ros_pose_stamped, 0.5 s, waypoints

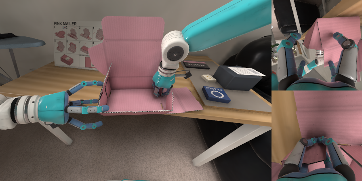R 484 -96 755, 21 -1 -98, -73 67 -16, 2, tips 0 -7 123, 8 0 122, 0 8 122, -8 0 123. L 344 124 824, 45 -81 -36, 64 58 -50, 109, tips 0 62 123, 61 0 123, 0 -61 124, -62 0 123. Base. Head 2 40. Camera 161 3 1035, 77 3 -64, 4 -100 0
right_pose: {position: {x: 0.4837, y: -0.0964, z: 0.7554}, orientation: {x: -0.406, y: 0.908, z: -0.046, w: 0.093}}
right_gripper: {position: 0.0015}
right_thumb: {thumb_x: 0.0000, thumb_y: -0.0070, thumb_z: 0.1230}
right_index: {index_x: 0.0076, index_y: 0.0000, index_z: 0.1225}
right_middle: {middle_x: 0.0000, middle_y: 0.0079, middle_z: 0.1221}
right_ring: {ring_x: -0.0084, ring_y: 0.0000, ring_z: 0.1226}
left_pose: {position: {x: 0.3441, y: 0.1237, z: 0.8239}, orientation: {x: 0.204, y: 0.800, z: -0.410, w: 0.387}}
left_gripper: {position: 0.1088}
left_thumb: {thumb_x: 0.0000, thumb_y: 0.0616, thumb_z: 0.1230}
left_index: {index_x: 0.0605, index_y: 0.0000, index_z: 0.1234}
left_middle: {middle_x: 0.0000, middle_y: -0.0605, middle_z: 0.1236}
left_ring: {ring_x: -0.0618, ring_y: 0.0000, ring_z: 0.1233}
base: {forward: 0.0000, left: 0.0000, turn_left: 0.000}
head: {pan: 0.036, tilt: 0.695}

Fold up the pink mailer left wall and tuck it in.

right_pose: {position: {x: 0.4825, y: -0.0973, z: 0.7469}, orientation: {x: -0.406, y: 0.908, z: -0.044, w: 0.089}}
right_gripper: {position: 0.0000}
right_thumb: {thumb_x: 0.0000, thumb_y: 0.0022, thumb_z: 0.1181}
right_index: {index_x: -0.0041, index_y: 0.0000, index_z: 0.1155}
right_middle: {middle_x: 0.0000, middle_y: -0.0033, middle_z: 0.1162}
right_ring: {ring_x: 0.0048, ring_y: 0.0000, ring_z: 0.1155}
left_pose: {position: {x: 0.3845, y: 0.1269, z: 0.8235}, orientation: {x: 0.199, y: 0.801, z: -0.400, w: 0.398}}
left_gripper: {position: 0.1091}
left_index: {index_x: 0.0605, index_y: 0.0000, index_z: 0.1235}
left_middle: {middle_x: 0.0000, middle_y: -0.0611, middle_z: 0.1226}
left_ring: {ring_x: -0.0597, ring_y: 0.0000, ring_z: 0.1238}
